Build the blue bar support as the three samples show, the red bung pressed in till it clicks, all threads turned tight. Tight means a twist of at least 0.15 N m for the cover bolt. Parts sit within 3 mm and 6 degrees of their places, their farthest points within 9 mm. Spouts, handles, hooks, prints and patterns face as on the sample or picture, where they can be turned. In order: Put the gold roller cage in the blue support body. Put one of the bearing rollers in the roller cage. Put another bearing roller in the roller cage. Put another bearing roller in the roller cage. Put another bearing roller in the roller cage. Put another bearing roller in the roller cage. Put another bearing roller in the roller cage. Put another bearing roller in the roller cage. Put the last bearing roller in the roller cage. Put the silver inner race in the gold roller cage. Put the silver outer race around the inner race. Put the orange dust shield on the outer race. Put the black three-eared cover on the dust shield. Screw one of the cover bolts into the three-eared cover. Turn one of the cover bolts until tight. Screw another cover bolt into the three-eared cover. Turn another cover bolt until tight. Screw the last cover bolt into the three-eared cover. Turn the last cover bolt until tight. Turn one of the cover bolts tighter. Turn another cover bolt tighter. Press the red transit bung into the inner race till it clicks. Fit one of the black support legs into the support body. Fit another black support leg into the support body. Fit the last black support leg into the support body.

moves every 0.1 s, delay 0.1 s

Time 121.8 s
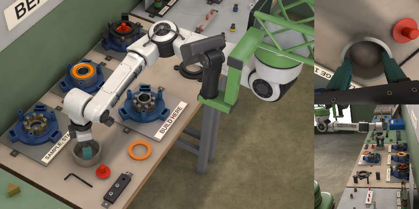C547 R440835508500600500524500403062e505757561

R500500500500500500490
R500500500500500500496
hold
hold
hold
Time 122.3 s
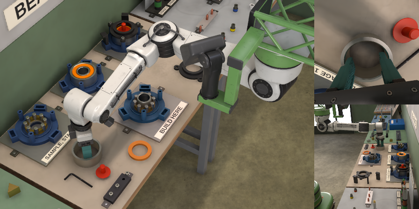C547 R440836509500600500524500403048e505757561

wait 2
R500496500
R500493500
R500489500
R501486500
R501487500
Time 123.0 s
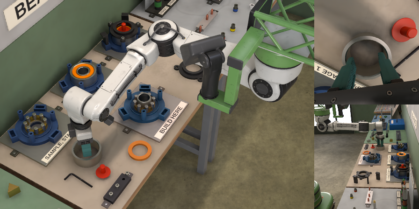C547 R440833509500600500524500403048e505756561

R500491500
R500496500
hold
hold
R500502500
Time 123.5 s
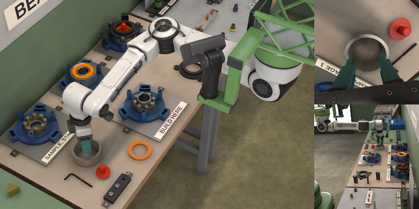C547 R440829509500600500524500403048e506754561

R500505500
R500510500
R501513500e501505500
R501512500e501504500
R500507499500500500520
